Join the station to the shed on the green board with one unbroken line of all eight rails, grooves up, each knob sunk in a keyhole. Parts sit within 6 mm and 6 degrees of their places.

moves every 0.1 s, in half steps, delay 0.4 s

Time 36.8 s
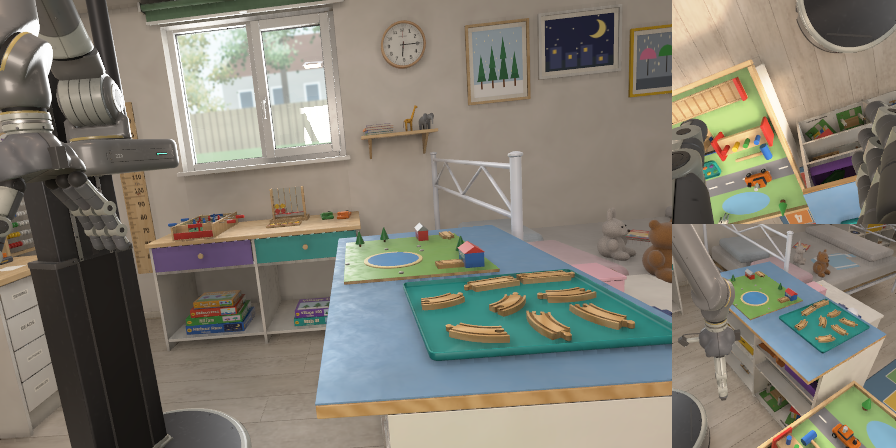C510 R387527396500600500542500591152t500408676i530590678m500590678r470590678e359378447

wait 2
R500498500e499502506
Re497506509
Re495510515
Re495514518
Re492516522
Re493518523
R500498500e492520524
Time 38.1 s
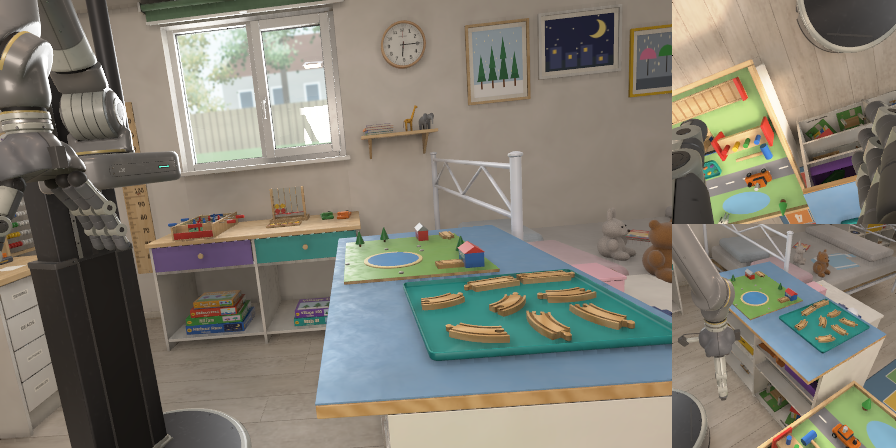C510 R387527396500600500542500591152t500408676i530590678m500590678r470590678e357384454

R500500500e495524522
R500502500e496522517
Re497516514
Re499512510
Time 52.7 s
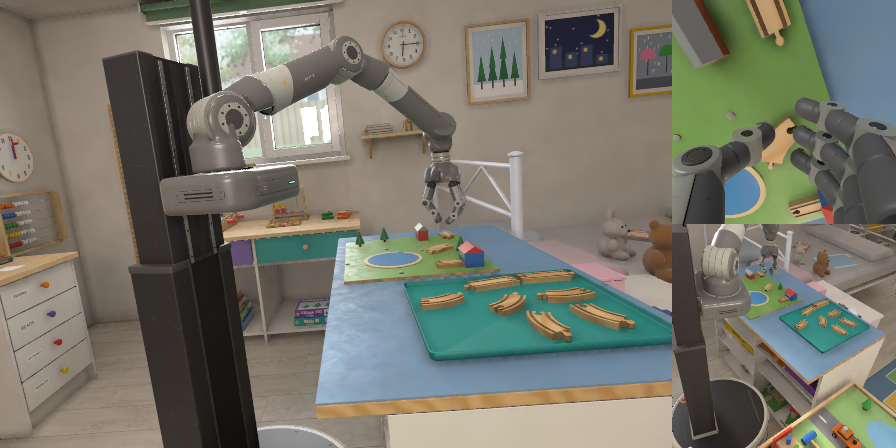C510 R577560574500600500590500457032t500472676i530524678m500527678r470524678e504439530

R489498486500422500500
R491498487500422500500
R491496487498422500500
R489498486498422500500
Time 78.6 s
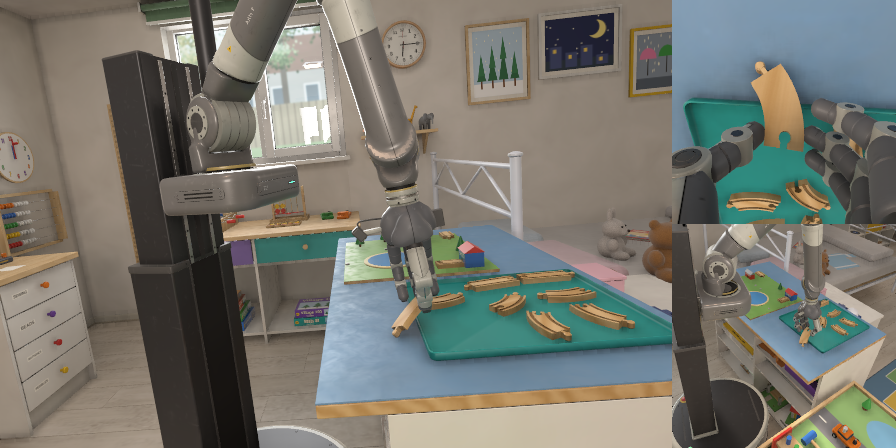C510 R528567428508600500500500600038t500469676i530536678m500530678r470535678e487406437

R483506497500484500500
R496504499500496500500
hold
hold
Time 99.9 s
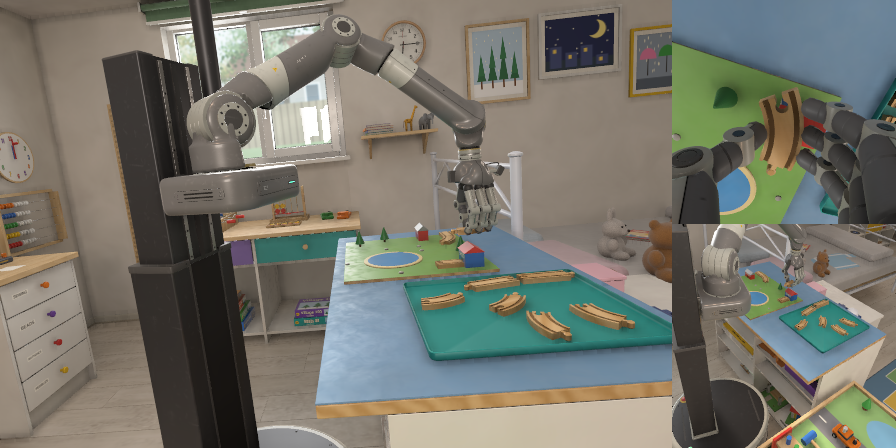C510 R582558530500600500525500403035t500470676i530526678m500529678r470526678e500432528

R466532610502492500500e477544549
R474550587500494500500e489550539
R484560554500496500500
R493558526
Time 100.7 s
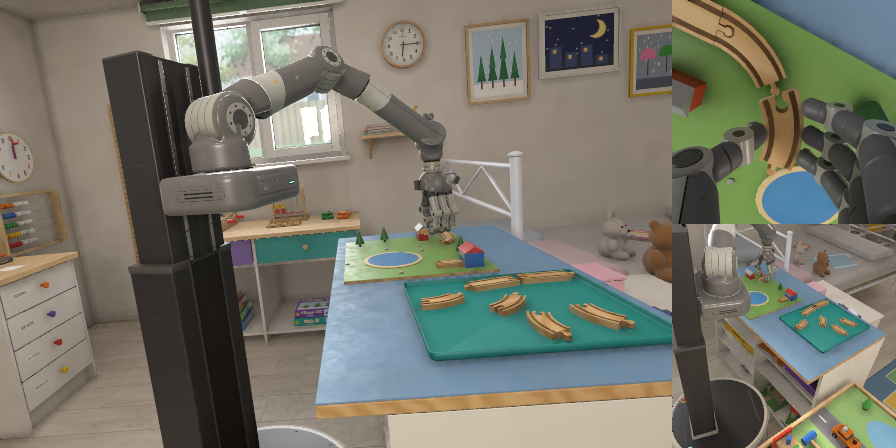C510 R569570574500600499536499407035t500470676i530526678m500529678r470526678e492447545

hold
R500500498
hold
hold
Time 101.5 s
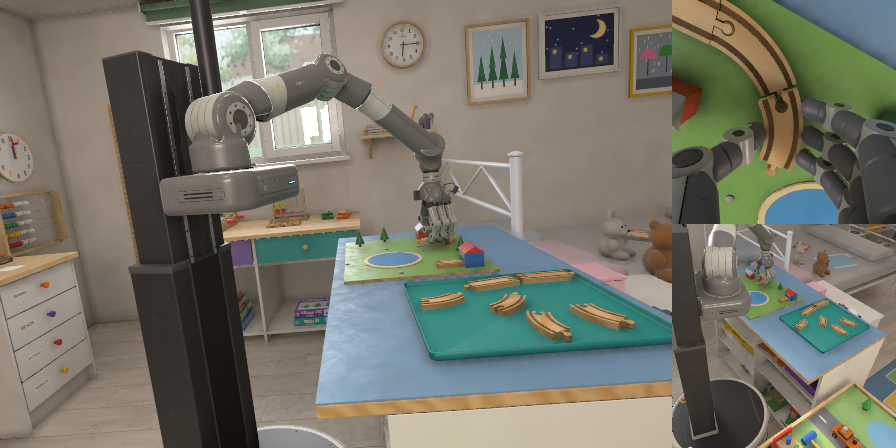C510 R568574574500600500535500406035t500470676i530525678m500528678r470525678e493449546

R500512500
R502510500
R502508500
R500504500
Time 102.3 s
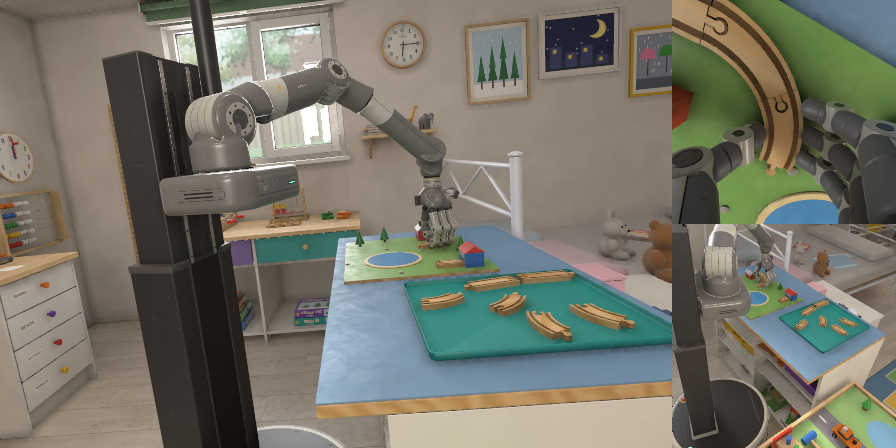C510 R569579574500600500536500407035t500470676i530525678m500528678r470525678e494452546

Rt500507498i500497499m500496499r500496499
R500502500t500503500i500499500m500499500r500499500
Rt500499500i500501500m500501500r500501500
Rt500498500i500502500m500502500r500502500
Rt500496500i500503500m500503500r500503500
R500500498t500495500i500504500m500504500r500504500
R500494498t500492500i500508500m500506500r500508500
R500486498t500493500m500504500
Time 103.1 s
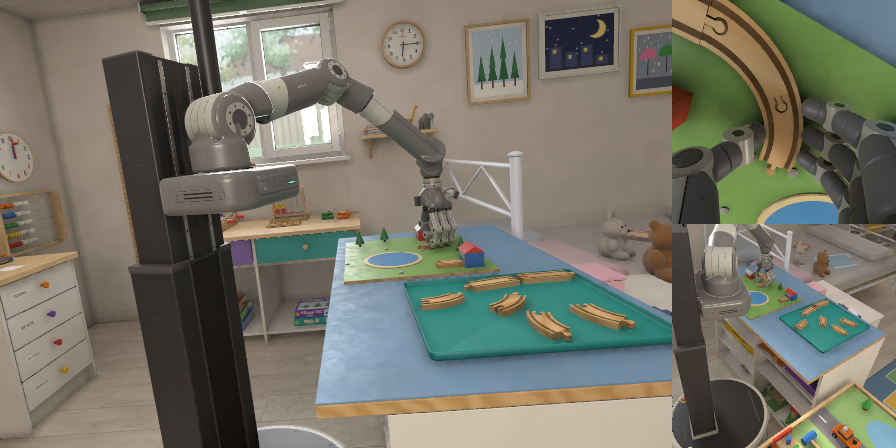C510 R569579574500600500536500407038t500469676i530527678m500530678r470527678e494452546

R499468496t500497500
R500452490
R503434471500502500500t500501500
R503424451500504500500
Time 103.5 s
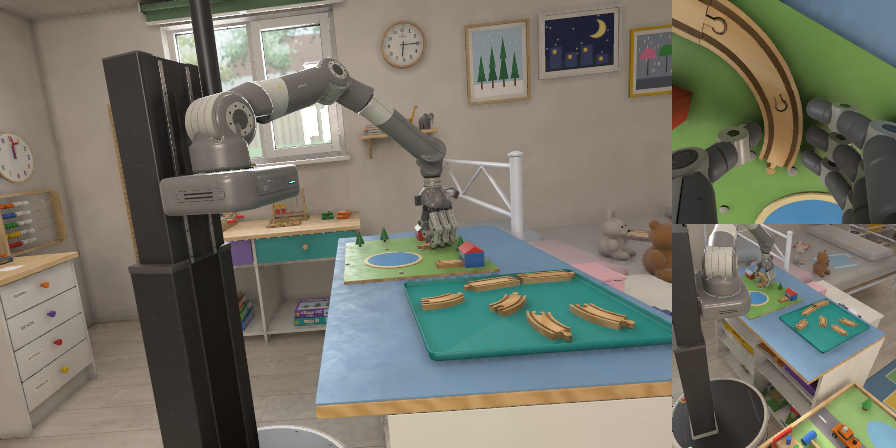C510 R569578574500600500536500407050t500462676i530534678m500535678r470534678e494451546

R503436422500504500500
R505458399498506502500
R507480387498508502500
R508494384500508500500
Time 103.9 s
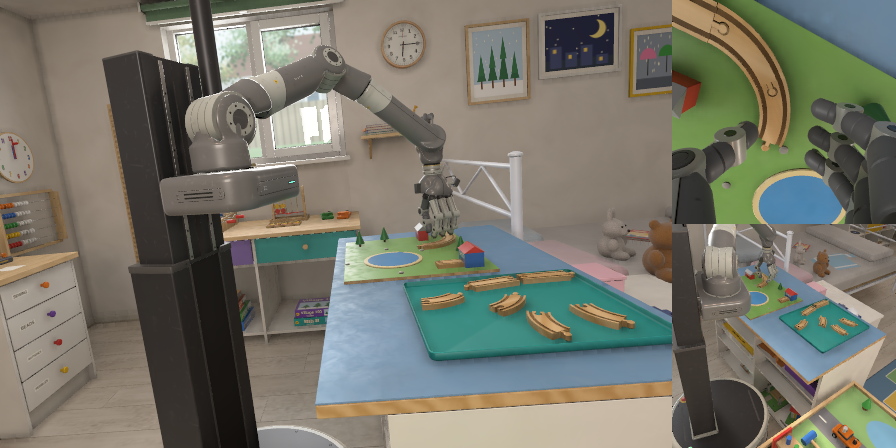C510 R569564568501600500535500406051t500461676i530535678m500535678r470535678e491439542

R506498383500508500500
R506498383498510500500
R508500382498510500500e521484459
R508500382500508500500e522486457
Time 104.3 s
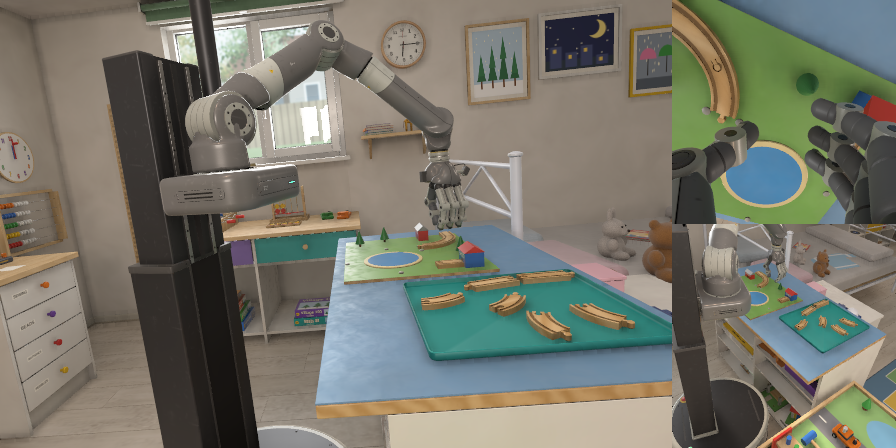C510 R570558544500600501530500405051t500462676i530535678m500536678r470535678e493428532

R506500383500508500500
R506500383498508500500
R506500381498508502500
R506502383500508500500
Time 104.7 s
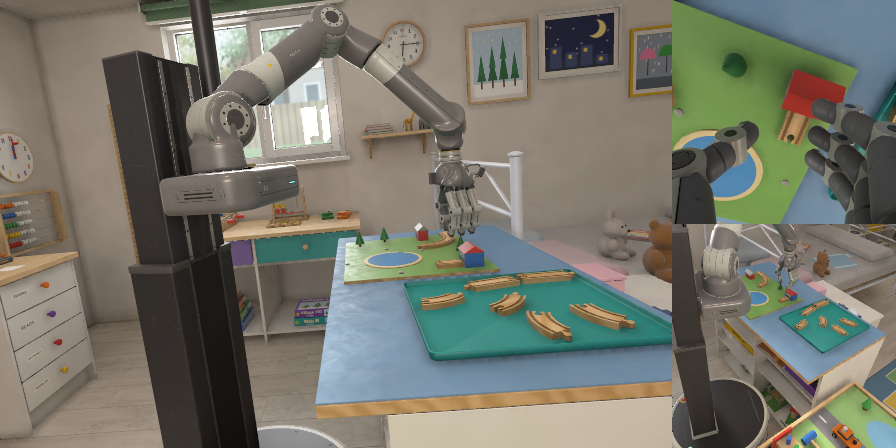C510 R572558518501600500523500403051t500462676i530535678m500536678r470535678e498423522

R506514385500508500500
R506528395500508500500
R506544424500506500500
R503552453
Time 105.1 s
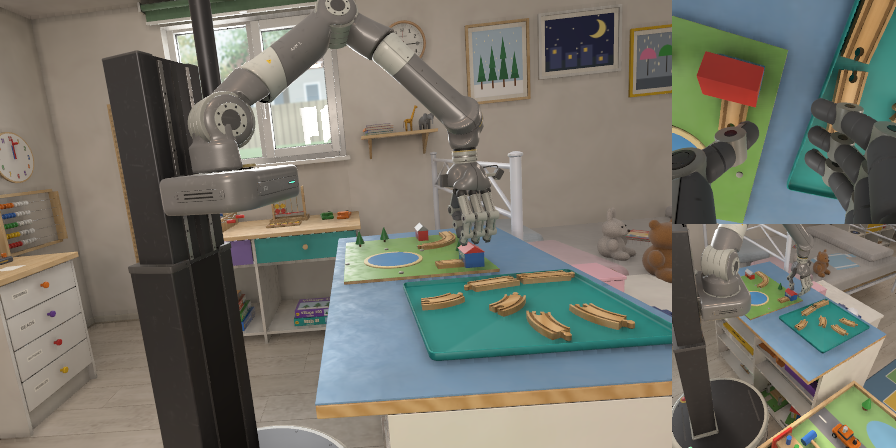C510 R573559491500600500517500401051t500462676i530535678m500536678r470535678e504421510

R502542477
R500528492
R500514498
hold
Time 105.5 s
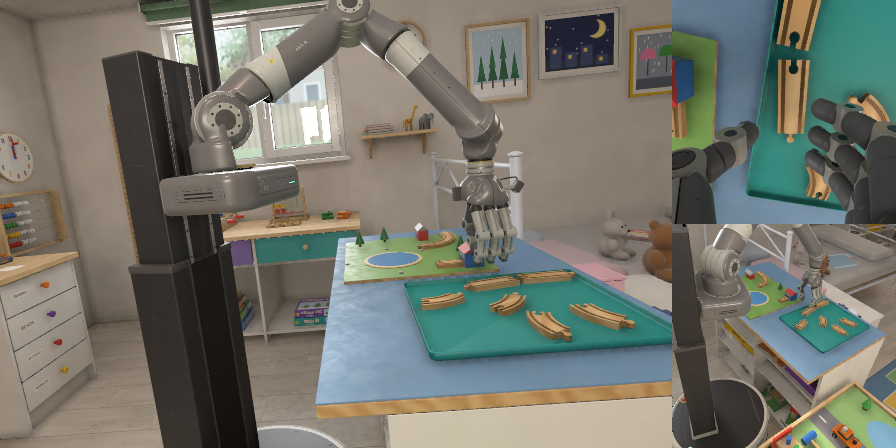C510 R574567474500600501513501401051t500462676i530535678m500536678r470535678e512427500

hold
hold
R506504519
R511508539500498500500
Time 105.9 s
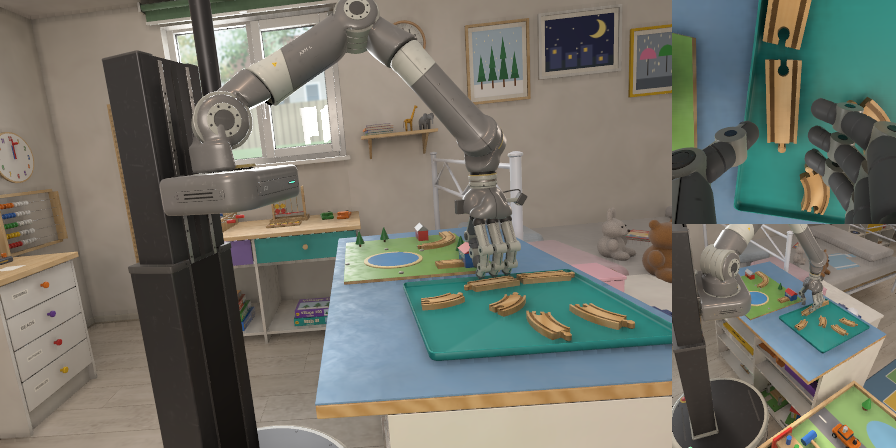C510 R575571473500600500513500401051t500462676i530535678m500536678r470535678e514429500

R513508546506494501500
R512508542513494502500
R507514523511498502500
R503520507
R500520502
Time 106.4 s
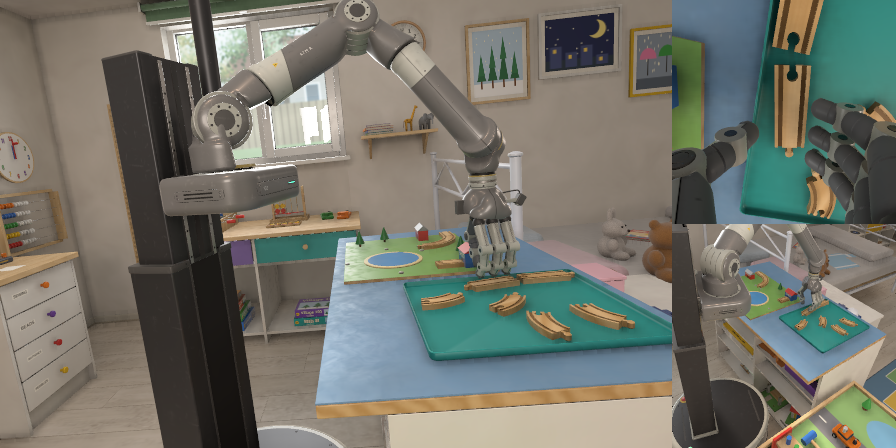C510 R576572478500600501514501401051t500462676i530535678m500536678r470535678e514431502

R500514498
R500508498
R498504498
R497504493
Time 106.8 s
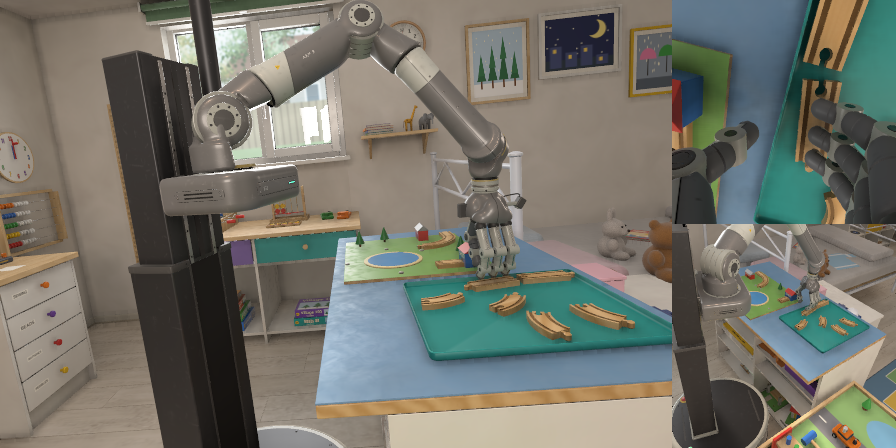C510 R578576483499600507516507401051t500462676i530535678m500536678r470535678e517433500

R493504483
R490504480i500501501r500502501
R490502481m500502501
R493498487i500502501
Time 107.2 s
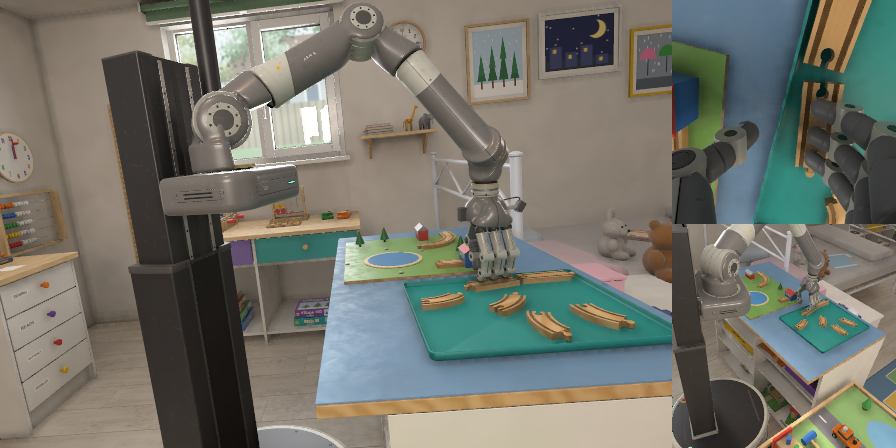C510 R578577482499600506516507401050t500462676i530535678m500535678r470535678e517434500

R497492494
R500484498i500501500
R501478494
R506478466494500499500m500499500
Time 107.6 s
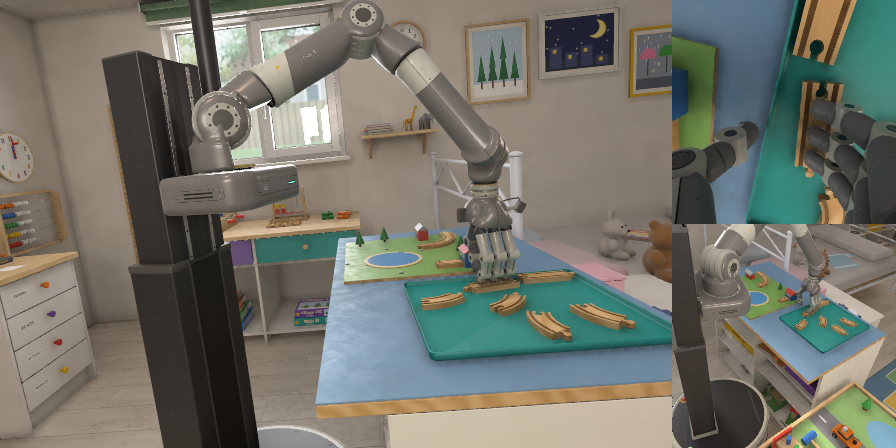C510 R576577479499600506516507401050t500462676i530535678m500535678r470535678e517433498

R509482441485500499500r500500499
R508490458489500498500
hold
R500500498i500499500
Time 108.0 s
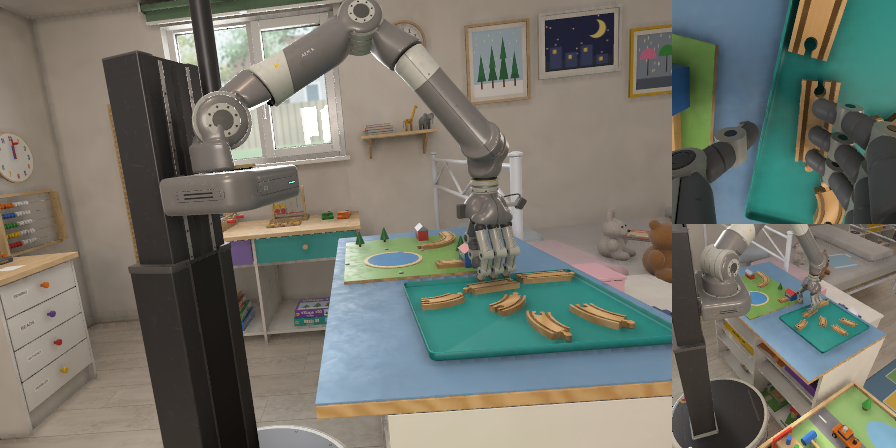C510 R576573477499600506516506401051t500462676i530536678m500536679r470536679e516430497

hold
R500502500
R498516502
R498530502
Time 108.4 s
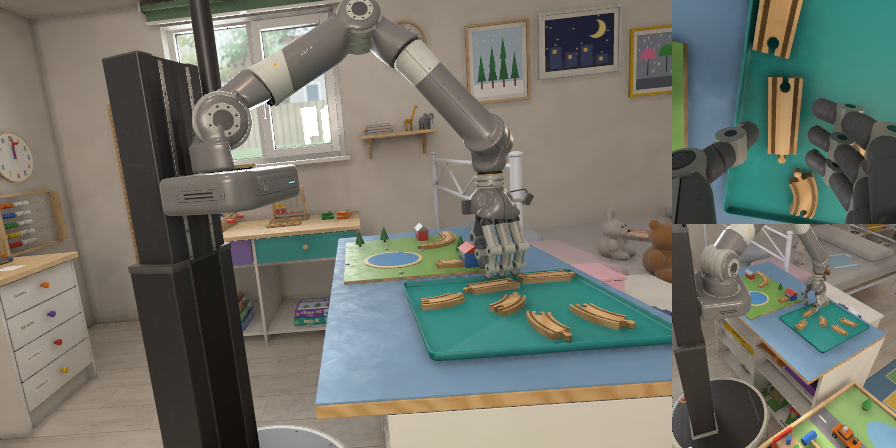C510 R577571470500600500516500401050t500462676i530536678m500535679r470536678e515430497

R500534500
R502530498
R500526498
R498518500e505514507
R498510502e503510507
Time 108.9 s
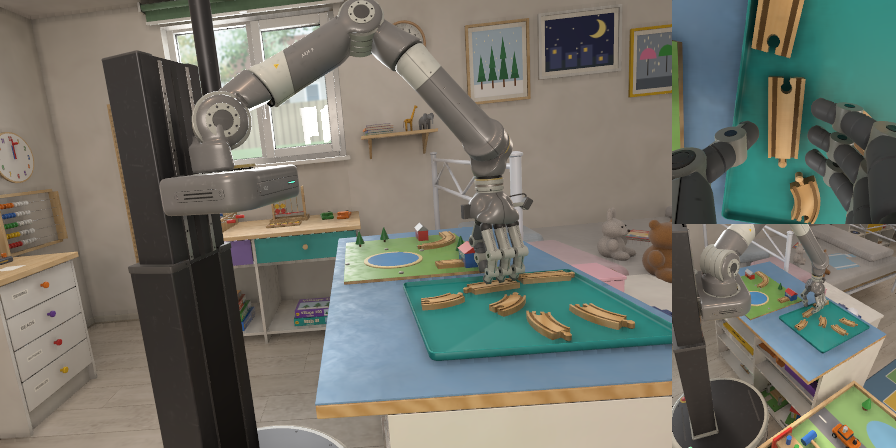C510 R577576470500600500516500401050t500462676i530535678m500535679r470536678e517434497

Rm500501500
Ri500501500
hold
Rt500504500i500495500m500496500r500497501
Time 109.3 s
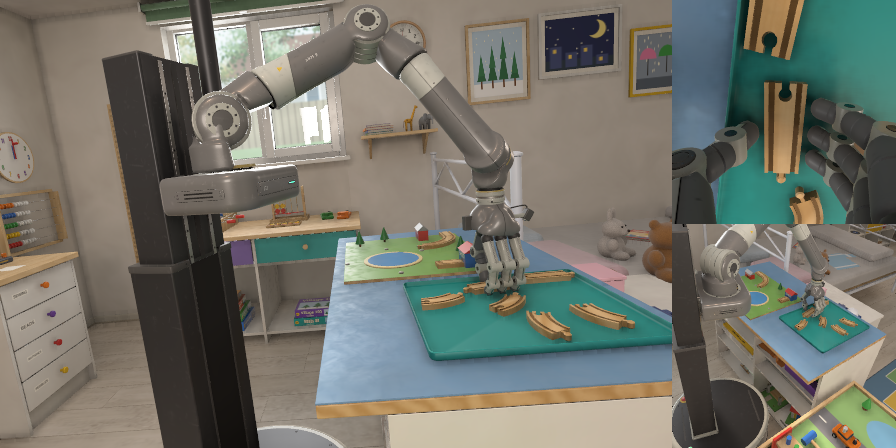C510 R577580470500600500516500401050t500462676i530535678m500535678r470536678e519436498

Rt500505500m500495500r500496501
Rt500505500i500495500r500495500
Rt500505500i500495500m500495500r500495500
Rt500505500i500495500m500495500r500495500
Rt500505500i500495500m500495500r500495500
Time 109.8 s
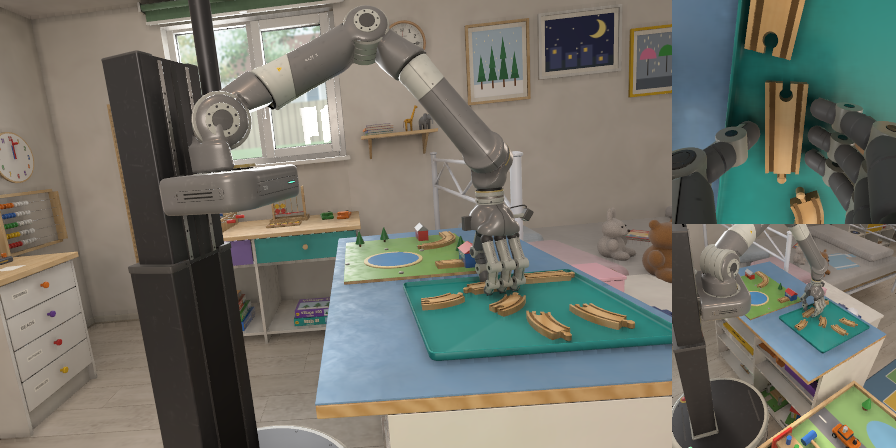C510 R577580470500600500516500401046t500464676i530532678m500533678r470535678e519436498

Rt500502500i500495500m500495500r500495500
Rt500501500i500499500m500501500r500495500
Rt500504499i500499500m500499500r500499500
Rt500508498i500497499m500497499r500498499
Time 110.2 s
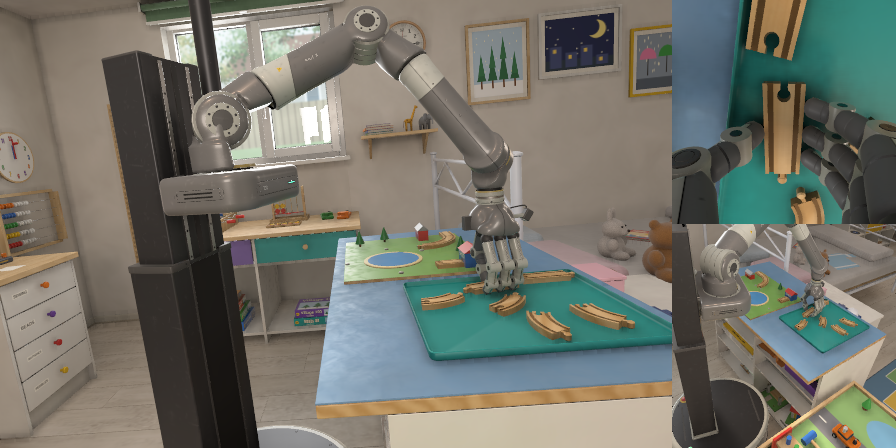C510 R577580470500600500516500401038t500468676i530527678m500528678r470530678e519436498

Rt500512497i500495499m500495499r500497499
Rr500496499
R500504500m500494499r500495499
R498496500i500494498
R498484500
R498464502
R496446511
R491430528
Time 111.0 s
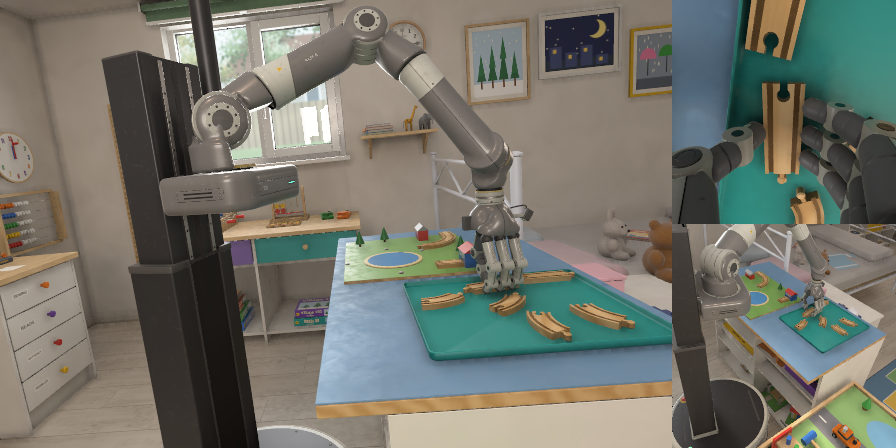C510 R577580470500600500516500401035t500469676i530527678m500527678r470529678e519436498

R485422548500502500500
R476432576500504502500
R467454602498506502500
R463478617498506502500
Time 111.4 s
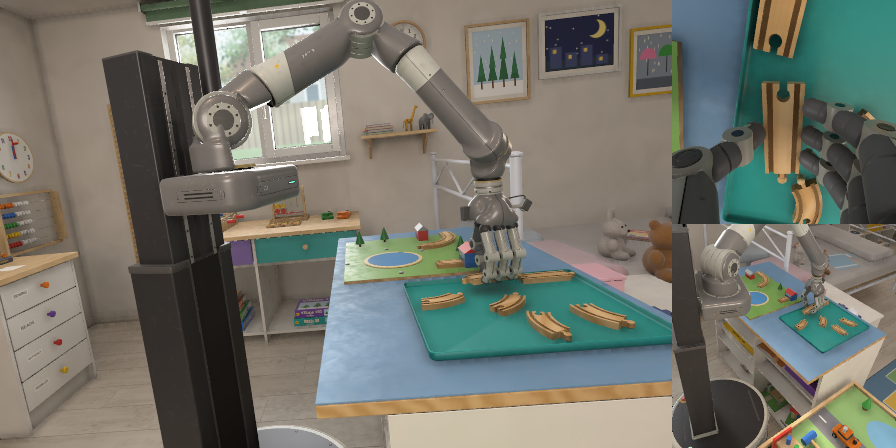C510 R577571472501600500516500401035t500469676i530526678m500527678r470528678e513428500

R462494621500506500500
R460502622500506500500
R460500622500506500500
R460500622500506502500
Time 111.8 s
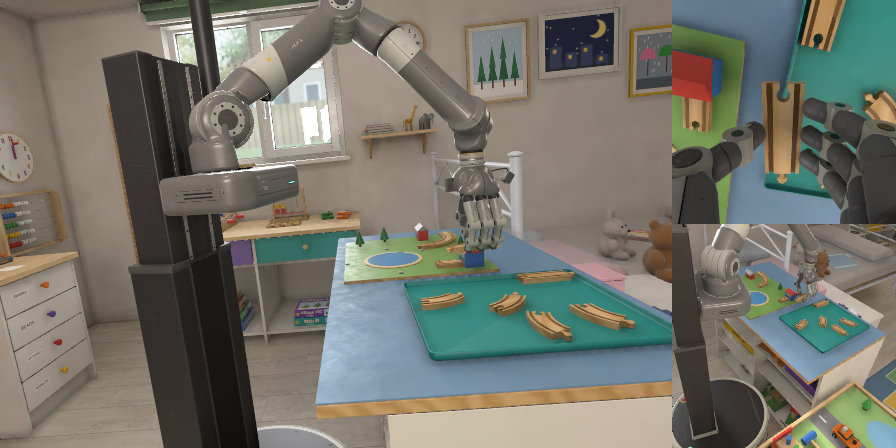C510 R571558490500600500512500401035t500469676i530526678m500527678r470528678e501420512

R462500621500508502500
R462500621502508500500
R460500622502506500500
R460500622500506500500e450520557
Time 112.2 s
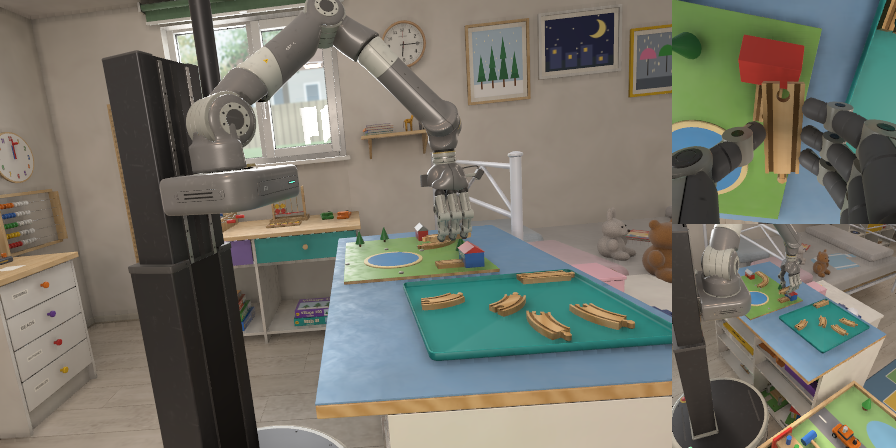C510 R562558518501600500508499400035t500469676i530526678m500527678r470528678e491419526

R462504619500506500500e452528556
R463520615502506500500
R467540604502506500500
R478558574
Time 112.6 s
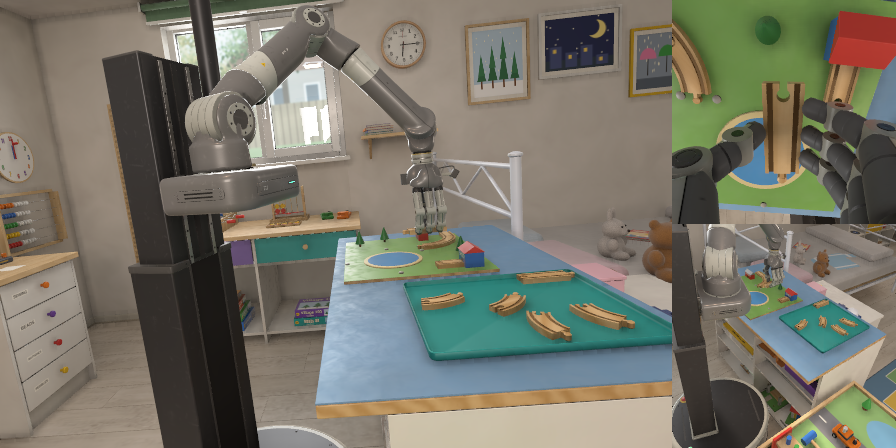C510 R553558545500600500502500400035t500469676i530526678m500527678r470528678e479422539

R488562541
R495550517
R499532504502500500500
R500516498
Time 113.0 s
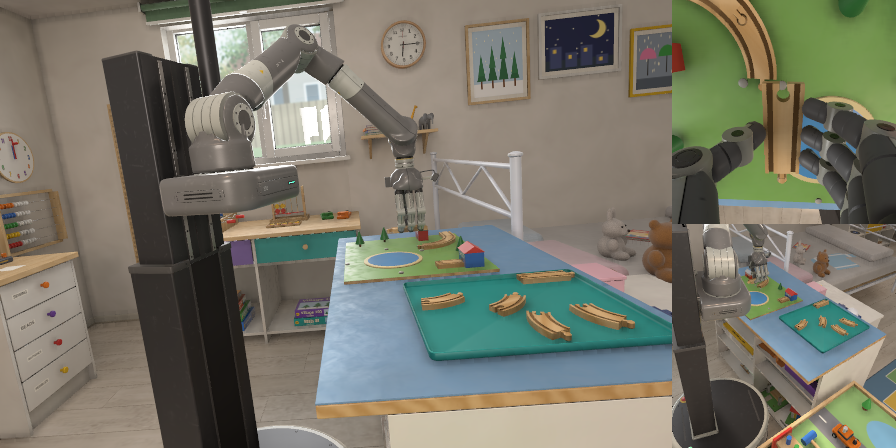C510 R545564569500600500497500400035t500469676i530526678m500527678r470528678e474432549

R500504498
hold
hold
R500500498500504500500
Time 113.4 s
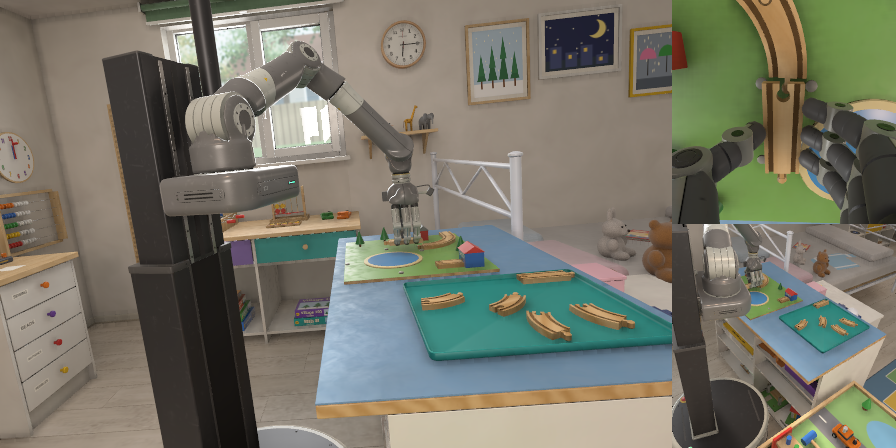C510 R544574573500600500497500400035t500469676i530526678m500527678r470528678e475438552

R501502496500508500500
R501504496
R500506498
R500510500
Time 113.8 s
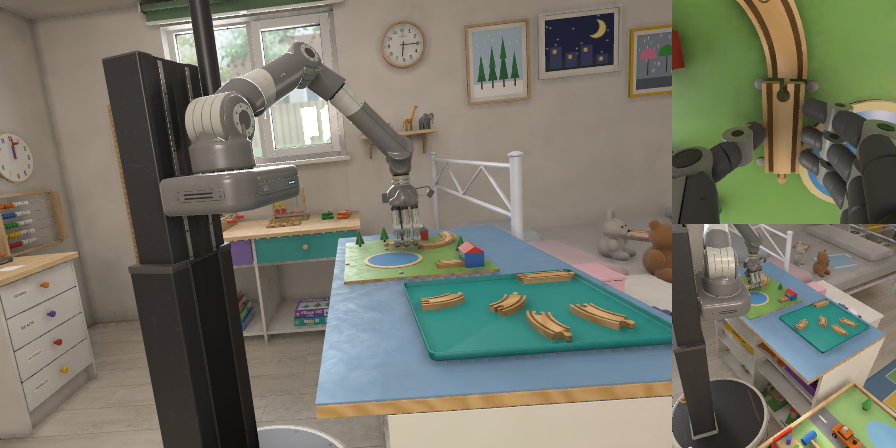C510 R544574573500600500497500400035t500469676i530526678m500527678r470528678e475438552

R500512500
R500510500
R502506500
hold
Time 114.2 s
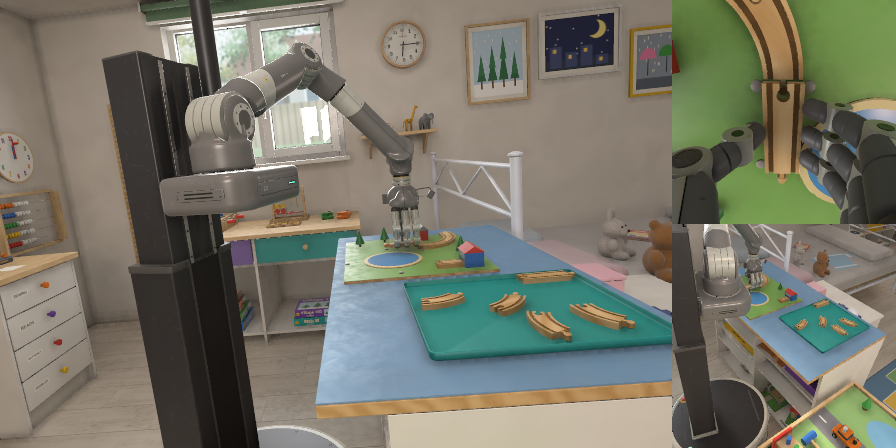C510 R544576572500600500494500400035t500469676i530526678m500527678r470528678e476439552

R500500500
hold
hold
R500500500t500505498i500497499m500497499r500497499
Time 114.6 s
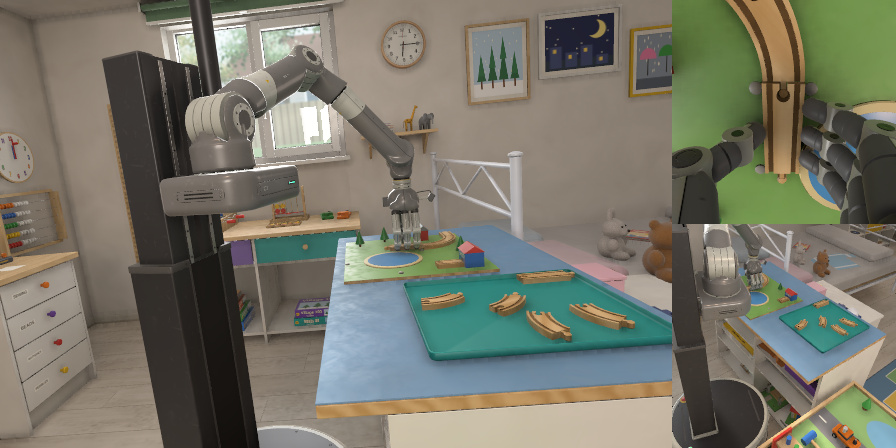C510 R545578572500600500494500400035t500469676i530526678m500527678r470528678e476440552

R500502500t500499500i500499500m500499500r500499500
Rt500499500i500501500m500502500r500502500
Rt500498500i500503500m500503500r500503500
Rt500497500i500505500m500505500r500505500
Rt500495500i500508500m500507500r500507500
R500494498r500507500
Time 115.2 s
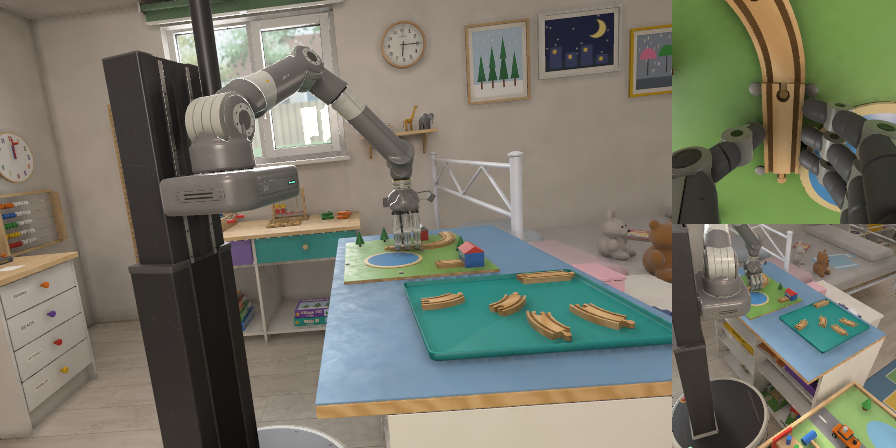C510 R545578572500600500494500400037t500467676i530526678m500527678r470528678e476440552

R500484498t500498500r500506500
R501466496r500502500
R504450487r500499500
R512434467500506500500
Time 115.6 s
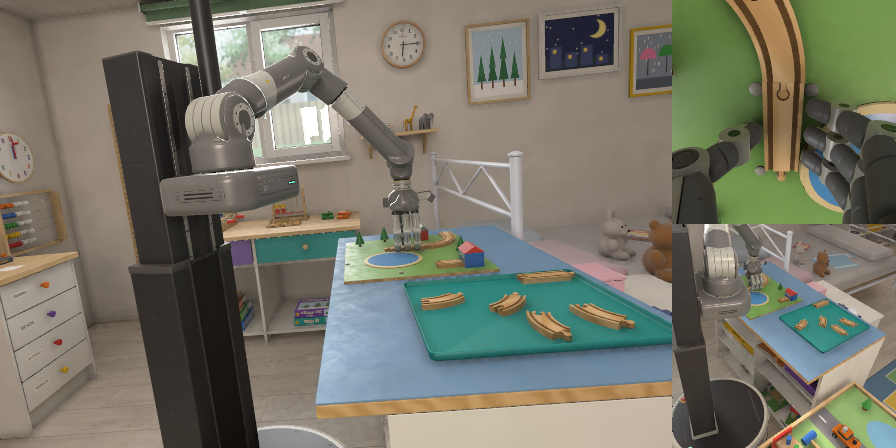C510 R545578572500600500494500400047t500464676i530533678m500534678r470534678e476440552

R522426445500512500500
R533442418500516502500
R542466398498522502500
R546486389498524500500
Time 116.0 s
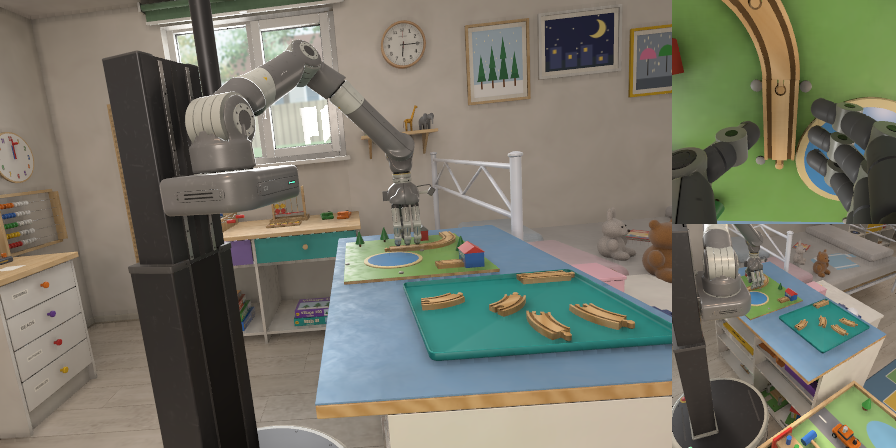C510 R545569570500600500493500400050t500463676i530535678m500536678r470537678e474432549

R545496387500524500500
R545500383500526500500e545500469
R545500385500526500500e545506471
R545500385498524500500
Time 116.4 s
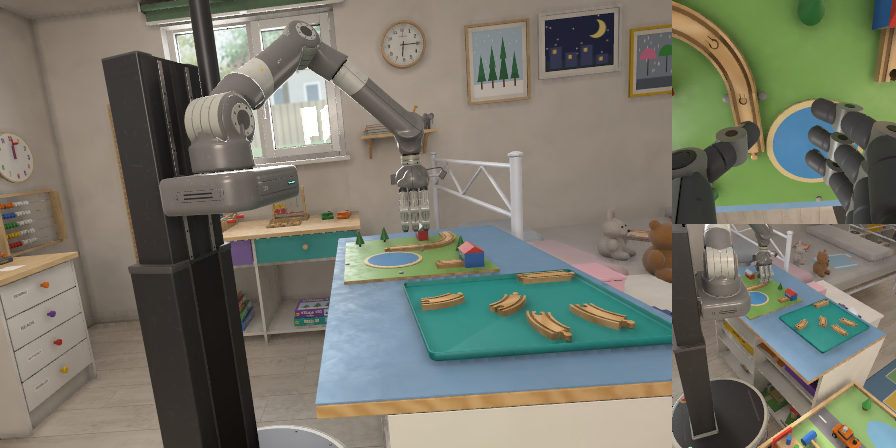C510 R553558551500600500479500402050t500463676i530535678m500536678r470536678e479425541

R545500385498524500500
R547500385500526500500
R547500385500526500500
R545500385500524500500
